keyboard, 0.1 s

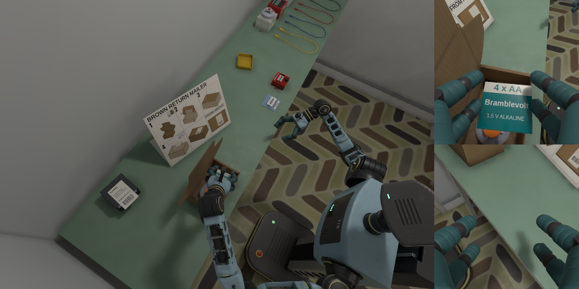R 404 977 585, -73 61 -29, -37 0 93, 63, tips 19 -40 131, 19 40 131, -19 40 131, -19 -40 131. L 90 861 307, 24 67 70, 95 0 -32, 50, tips 19 33 131, 19 -33 131, -19 -35 131, -19 35 131. Base. Camera 1094, 7 89 45, 100 -8 0

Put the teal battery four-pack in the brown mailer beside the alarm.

R> d1 f8 s1 L> d1 f8 s1
